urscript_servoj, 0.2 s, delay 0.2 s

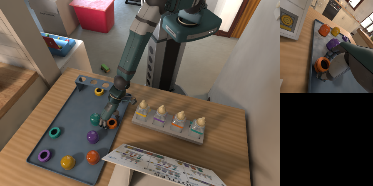R joints 65 65 82 -4 8, 355 -595 20, 8 3 -100, 32 -95 0, 50, tips 15 13 125, 21 78 126, 4 77 126. Torso joints 708. Base. Camera 773 -640 812, -54 26 -80, 42 91 2
servoj([1.1397, 1.1273, 1.4383, -0.0738, 0.1317])
rq_move(123)
set_thumb([0.015, 0.013, 0.125])
set_index([0.021, 0.078, 0.126])
set_middle([0.004, 0.077, 0.126])
set_torso([0.708])
set_base([0.000, 0.000, 0.0000])

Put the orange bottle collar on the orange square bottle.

servoj([1.1217, 1.0131, 1.5085, -0.0309, 0.1325])
rq_move(168)
set_thumb([0.016, 0.031, 0.122])
set_index([0.021, 0.070, 0.125])
set_middle([0.004, 0.072, 0.125])
set_base([0.000, 0.000, -0.0003])
